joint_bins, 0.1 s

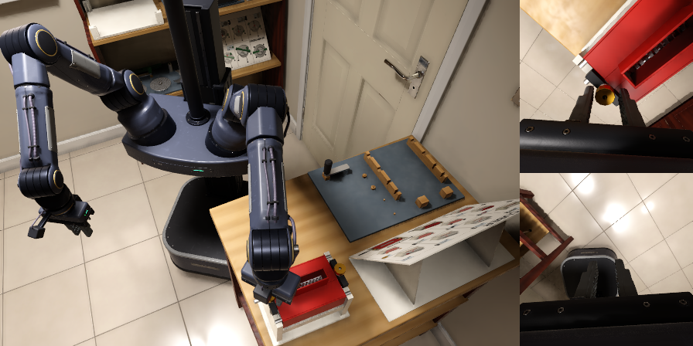R joints -17 37 -8 91 -18 57 18, 504 -149 112, 0 0 -100, 5 -100 0, 24. L joints 8 45 -11 50 -12 81 150, 597 387 171, 0 0 -100, 28 96 0, 34. Torso joints 499. Base. Camera 875 444 969, -60 -15 -79, -21 98 -3

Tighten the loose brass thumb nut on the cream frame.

128 128 128 128 128 128 128 55 128 126 128 132 128 125 130 1 128 128 128 128
